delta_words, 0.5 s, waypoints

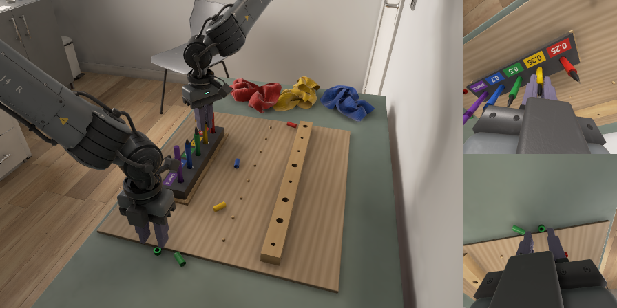R -168 567 492, 0 100 0, -95 0 30, 31. L -83 519 860, 1 100 0, 81 0 59, 14. Base. Camera 1426, -1 59 81, 100 1 0

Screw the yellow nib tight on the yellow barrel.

R right 0 L left 1 cw 29 open 15
